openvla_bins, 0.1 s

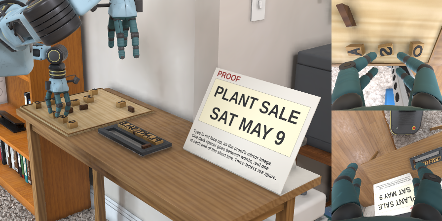R -111 -164 1361, 0 94 34, -30 -33 90, 112, tips 19 -66 131, 19 66 131, -19 66 131, -19 -66 131. L -410 3 1983, -4 95 30, 62 26 -74, 39, tips 19 28 131, 19 -28 132, -19 -27 131, -19 28 131. Base. Camera 736, 0 -94 -34

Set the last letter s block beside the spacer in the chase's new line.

128 128 128 128 128 128 255 128 128 128 128 128 128 128 128 128 128 128 128 128 128 128 128 128 128 88 128 128 128 128 128 128 128 128 128 128 128 128 128 128 128
